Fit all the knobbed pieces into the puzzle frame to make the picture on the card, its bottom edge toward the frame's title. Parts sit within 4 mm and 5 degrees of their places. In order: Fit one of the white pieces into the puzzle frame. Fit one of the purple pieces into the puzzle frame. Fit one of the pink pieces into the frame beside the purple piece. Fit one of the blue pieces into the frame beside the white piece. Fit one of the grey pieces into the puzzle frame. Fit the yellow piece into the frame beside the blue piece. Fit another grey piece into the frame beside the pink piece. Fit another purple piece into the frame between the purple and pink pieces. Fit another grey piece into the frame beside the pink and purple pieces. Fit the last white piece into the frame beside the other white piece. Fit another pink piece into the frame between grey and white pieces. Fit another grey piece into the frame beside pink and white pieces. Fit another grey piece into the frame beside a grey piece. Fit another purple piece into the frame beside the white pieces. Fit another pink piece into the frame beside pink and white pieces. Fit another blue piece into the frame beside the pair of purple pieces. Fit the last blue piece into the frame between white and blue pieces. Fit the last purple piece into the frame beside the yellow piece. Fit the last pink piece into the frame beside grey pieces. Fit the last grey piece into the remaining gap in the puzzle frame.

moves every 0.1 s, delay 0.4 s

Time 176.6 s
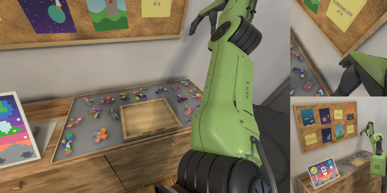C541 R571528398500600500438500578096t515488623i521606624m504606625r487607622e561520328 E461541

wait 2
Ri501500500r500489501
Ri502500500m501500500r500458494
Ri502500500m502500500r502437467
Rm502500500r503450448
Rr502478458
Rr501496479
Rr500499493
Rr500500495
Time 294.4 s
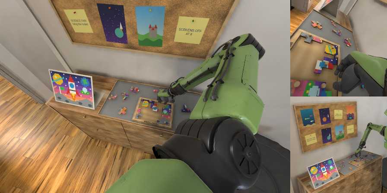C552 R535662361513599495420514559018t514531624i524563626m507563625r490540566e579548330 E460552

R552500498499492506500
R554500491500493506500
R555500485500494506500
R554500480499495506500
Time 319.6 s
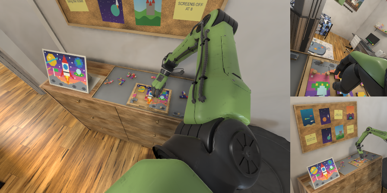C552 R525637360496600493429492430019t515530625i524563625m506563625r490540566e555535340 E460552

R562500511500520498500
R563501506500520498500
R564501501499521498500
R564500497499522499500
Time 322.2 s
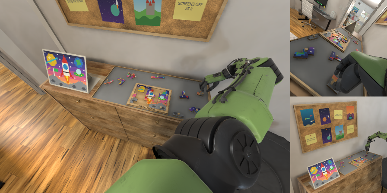C552 R603636367494600495402495518019t515530625i524563625m506563625r490540566e594560317 E460552

hold
hold
hold
R499514500503500497500
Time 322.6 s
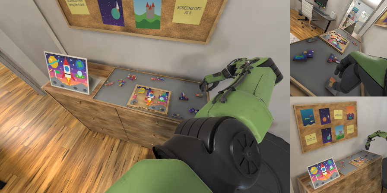C552 R603636367494600495402495518019t515530625i524563625m506563625r490540566e594560317 E460552

R499527500505500494500
R499527499505500495500
R500517499504500496500t500503500i500497500m500498500
R500510499t500504499i499499500r500500499
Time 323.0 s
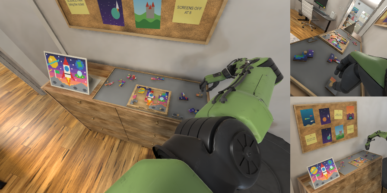C552 R603636367494600495402495518019t515530625i524563625m506563625r490540566e594560316 E460552

R499506499501500499500t500504500i500497500m500497500r500500501
R500504500501500499500t500505500i500495500m500495500
R500502501m500495500r500500501
Rt500505500i500495500m500495500
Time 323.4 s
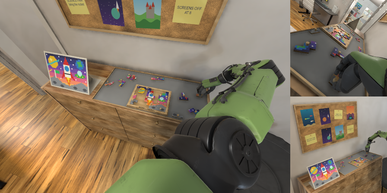C552 R603646367501600501402501518018t515530625i524563625m506563625r490540566e595561315 E460552

Rt500505500i500495500m500495500
Rt500501500i499499500m500499500
Rt500503499i499499499m500499499r500500498
R500498500500500500500r500500497
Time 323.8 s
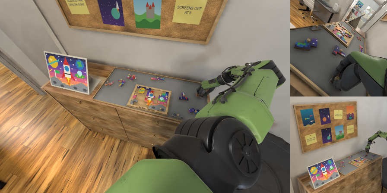C552 R603648367503600502402502518007t515536625i524558625m506558625r490540566e595561315 E460552

R500490500498500502500
R500481500496500504500
R500475500496500505500
R498475502496500504500
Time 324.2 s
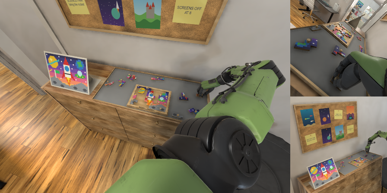C552 R603648367503600502402502518005t515536625i524557626m506556626r490540566e595561315 E460552

R485485513497503502500
R470495526499507500500
R458500534500509499500
R451500537500511499500
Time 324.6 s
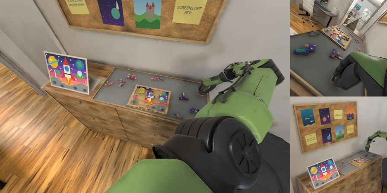C552 R603641368498600498402498517005t515537625i524557625m506556626r490540563e594560316 E460552

R447500535501513499500
R446500532501514499500
R444500528501515499500
R442500524502516500500
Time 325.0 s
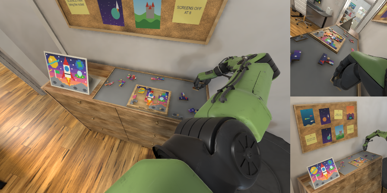C552 R592638377496600495403498525005t515537625i524557625m506556626r490540563e591557320 E460552

R440500519503516501500
R441500513504517502500
R446500506505517504500
R453500499506517505500
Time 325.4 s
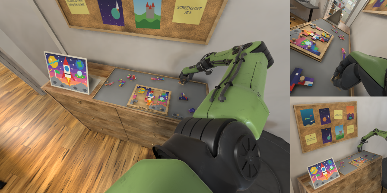C552 R569638391498600496410500544005t515537625i524557625m506556626r490540563e585550326 E460552

R460500494507516505500
R466500489508515505500
R471500484508514505500
R476500480508514505500
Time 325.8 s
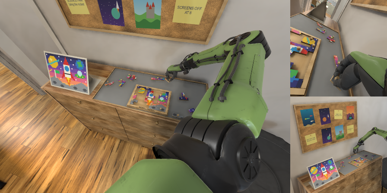C552 R545638397495600501424495564005t515537625i524557625m506556626r490540563e581545328 E460552

R481500476507515505500
R485500471507516504500
R489500464506519504500
R492500458505521503500
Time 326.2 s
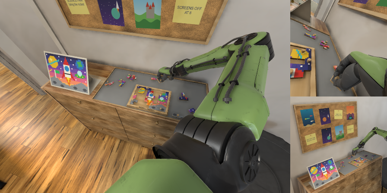C552 R529638393490599513441483579005t515537625i524557625m506556626r490540563e584546326 E460552

R495499456503521502500
R496500457500521501500
R495501460497521500500
R494501463492521498500
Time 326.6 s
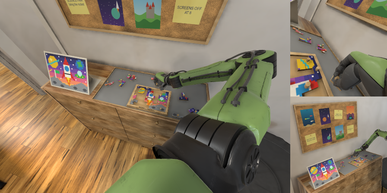C552 R522638381488596526463472588005t515537625i524557625m506556626r490540563e592557319 E460552

R492501465488520497500
R490501467484519497500
R489501473483516497500
R490501479484511497500
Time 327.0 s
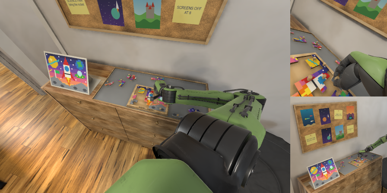C552 R520637363495595530493470595005t515537625i524557625m506556626r490540563e595589302 E460552

R495500488490506498500
R499500496
hold
hold
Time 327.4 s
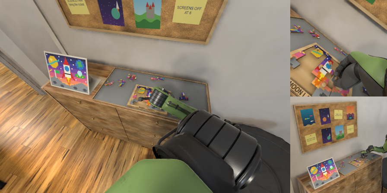C552 R517638349504599510519490598005t515537625i524557625m506556626r490540563e574618292 E460552

R500500500
hold
hold
hold
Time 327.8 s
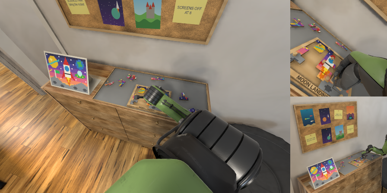C552 R515638345506600501524498597005t515537625i524557625m506556626r490540563e567622292 E460552

hold
R500501501 B500500504
B500500517
R500500500 B500500535
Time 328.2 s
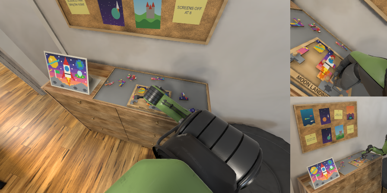C552 R515638345506600501524498597005t515537625i524557625m506556626r490540563e567622292 E460552

R498499500 B500500545
B500500542
R499500500 B500500526
hold
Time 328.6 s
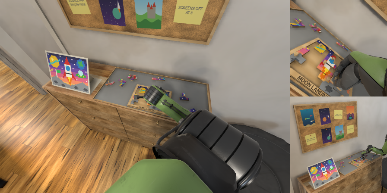C552 R515638345506600501524498597005t515537625i524557625m506556626r490540563e567622292 E460552

R502500499
hold
hold
R499500500
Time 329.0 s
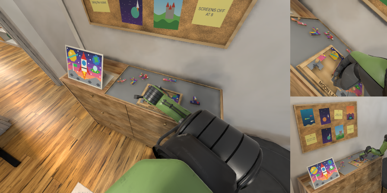C552 R515638345506600501524498597005t515537625i524557625m506556626r490540563e567623292 E460552

hold
hold
R500503500
R500507499499500500500
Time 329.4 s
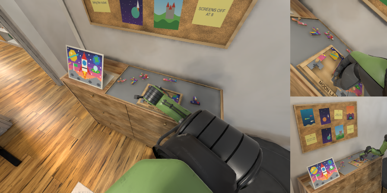C552 R515638345506600501524498597005t515537625i524557625m506556626r490540563e567622292 E460552

R500511499499500501500
R500513500499500501500
R500512500499500501500
R500508500
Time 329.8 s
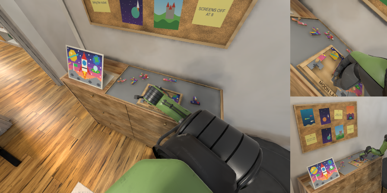C552 R515638345506600501523498597005t515537625i524557625m506556626r490540563e567622292 E460552

R500504500
hold
hold
R500501500
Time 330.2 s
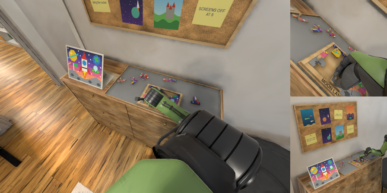C552 R515643345505600499523500597005t515537625i524557625m506556626r490540563e568623289 E460552

R499502500
R499503500
R499504500500500501500
R500504499
R501503499500500500500
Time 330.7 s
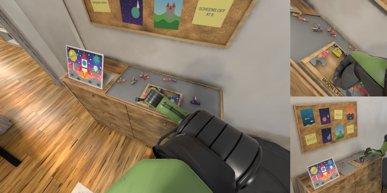C552 R515644345504600499523500597005t515537625i524557625m506556626r490540563e569623289 E460552

R502503499
R501503500500499500500
hold
R500500500
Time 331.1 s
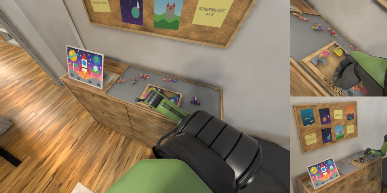C552 R515646345503600499523501597005t515537625i524557625m506556626r490540563e569623288 E460552

hold
hold
Rt500502500i500499500
Rt500501500i500501500m500499500
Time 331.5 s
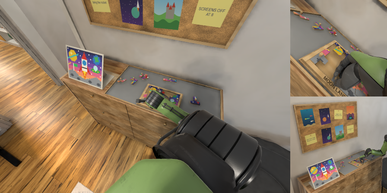C552 R516647345503600499523500597005t515537625i524557626m506556626r490540563e570623287 E460552

Rt500498500i500502500m500502500
Rt500497500i500503500m500503500
Rt500496500i500504500m500504500
Ri500502500m500503500
Rr500500501
Rr500500502
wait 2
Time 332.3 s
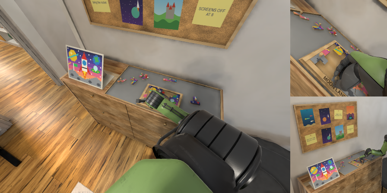C552 R516647345503600499523500597012t515533625i524561625m506560626r490540563e570623287 E460552

R500493500500500499500r500500501
R500481499501500498500
R493479507502499499500t500498500i500502500m500502500
R482488521501496501500
R471496534500494502500t500498499
R464498542500492502500
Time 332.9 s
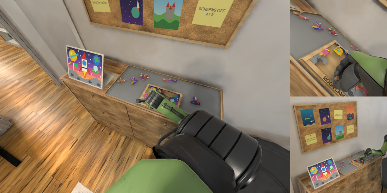C552 R516646345504600499523500597014t515533625i524561625m506561626r490540565e570623288 E460552

R461497545500491502500
R460496545500491502500
R460495544500490502500
R459494544500490502500
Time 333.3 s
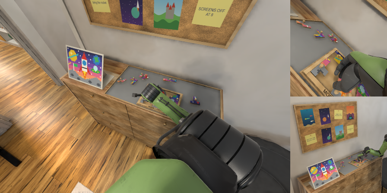C552 R509640353504600501518499598017t514531625i524563625m506563626r490540566e560625294 E460552

R459493544500489501500
R458492544500489501500
R458490543501489501500
R458489541501488501500
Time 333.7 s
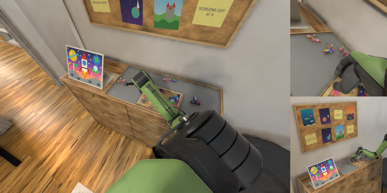C552 R492639372501600499504500600018t514530624i524563625m506563626r490540566e540625304 E460552

R457488540501488500500
R456487539501488500500
R460487533502489500500
R468489524502490500500
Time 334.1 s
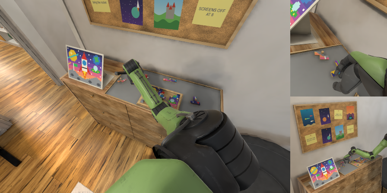C552 R474635391500600498488502599018t514530624i524563625m506563626r490540566e520617315 E460552

R480492515502494500500
hold
R499500501
hold
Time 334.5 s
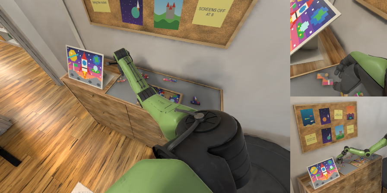C552 R456630407501600499471501596018t514530624i524563625m506563626r490540566e503601325 E460552

R500500500500500500500
hold
R500502500
R500509500e500509500
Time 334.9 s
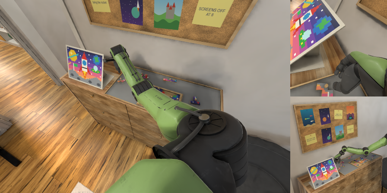C552 R451628411501600500466500594018t514530624i524563625m506563626r490540566e499594328 E460552

R500518500e500518500
R500523500e500523500
R499523500e500522500
R500519500e500521500
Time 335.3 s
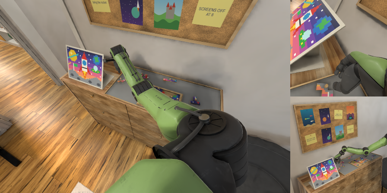C552 R451628411501600500466500594018t514530624i524563625m506563626r490540566e499594328 E460552

R500511499e500514500
R500503500
hold
hold
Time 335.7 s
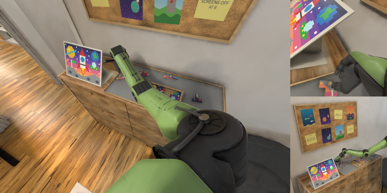C552 R451629411501600500466500594018t514530624i524563625m506563626r490540566e499594327 E460552

hold
R500508500
R500515500
R500516500
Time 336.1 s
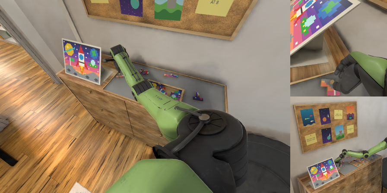C552 R451628411501600500466500594018t514530624i524563625m506563626r490540566e499594328 E460552

R500513500t501503500i500498500m500498500
R500510500m500498499r500500499
R500508499m500498500r500500501
Rt500502499i500498499m500498499r500500499
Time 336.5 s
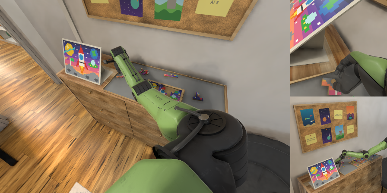C552 R451631411501600500466500594018t514530624i524563625m506563626r490540566e499595327 E460552

Rt500500501i500499500m500499500r500500501
Rm500501500
Rt500503500i500496500m500496500
R500500500t500506500i500495500
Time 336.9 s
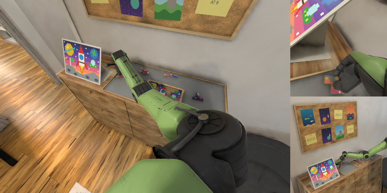C552 R451636411501600500466500594013t515533624i524561625m506561625r490540566e499596327 E460552

Rt500506500i500495500m500495500
Rt500503500i500495500m500495500
Rt500503499i499499500m500499500r500500499
Rt500504498i499499499r500500498
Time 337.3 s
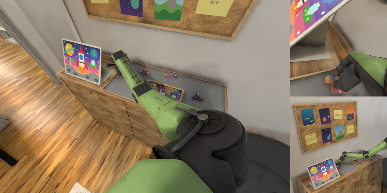C552 R451636411501600500466500594009t515534624i524558625m506559625r490540567e499596327 E460552

Rm500500499r500500497
hold
Rt500503499r500501498
hold
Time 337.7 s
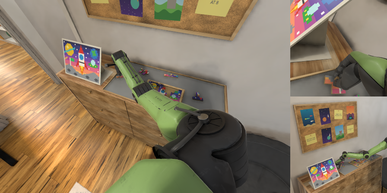C552 R451636411501600500466500594005t515536625i524556626m506556626r490540566e499596327 E460552

hold
R499495500
R499489500
R500477500
R504470500
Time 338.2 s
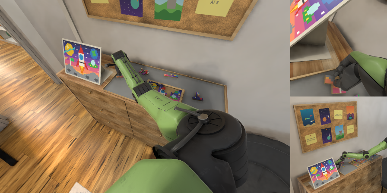C552 R451636411501600500466500594005t515537624i524556625m506557625r490541563e499596327 E460552

R519478499503504500500
R538492497507507501500
R554500495512508501500
R562499492517508502500
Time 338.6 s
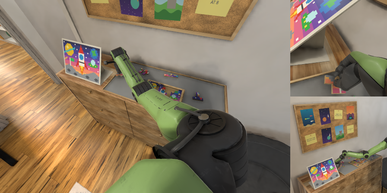C552 R451630411501600500466500594005t515537624i524556625m506557625r490541563e499595327 E460552

R562499489523504502500
R560498487527499502500
R552499484527493502500
R542499482524488502500
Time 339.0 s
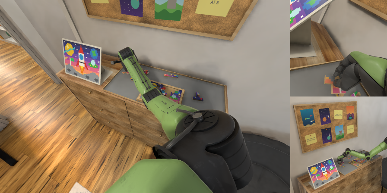C552 R468625410500599514475486596005t515537624i524556625m506557625r490541563e511605324 E460552

R533501480519483501500
R525501480515480499500
R519501480510479498500
R515501481506479497500
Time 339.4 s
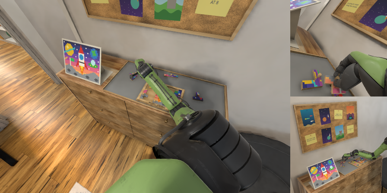C552 R492624405495587549473451583005t515537624i524556625m506557625r490541563e545618313 E460552

R512501481502477495500
R510500480500476494500e535439512
R508499479497474492500
R507498479496472489500
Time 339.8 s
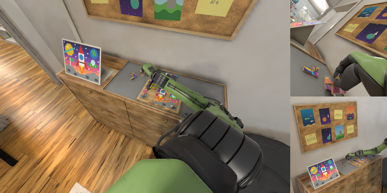C552 R501624397480576562451438561005t515537624i524556625m506557625r490541563e577607306 E460552

R505500478494472487500
R504499479493472487500
R504500479492472486500
R504500478492472486500
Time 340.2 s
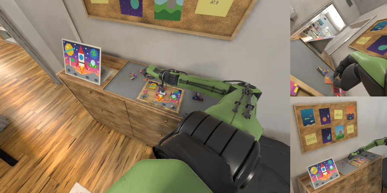C552 R504624388466579551426444538005t515537624i524556625m506557625r490541563e592581310 E460552

R504498477493472486500
R503497477494472486500
R502496477494472486500
R501495477493472486500
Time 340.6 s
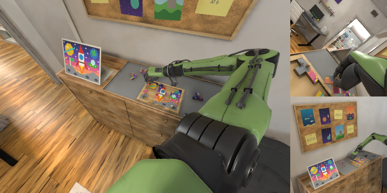C552 R506624377466590528407463507005t515537624i524556625m506557625r490541563e590554321 E460552

R501494478493472487500
R500493479494472489500
R499493482494476491500
R498495487495482493500
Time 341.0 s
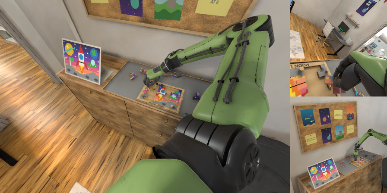C552 R508624366478597507406481470005t515537624i524556625m506557625r490541563e577536330 E460552

R499497493498491496500
R500499497499497499500
hold
hold
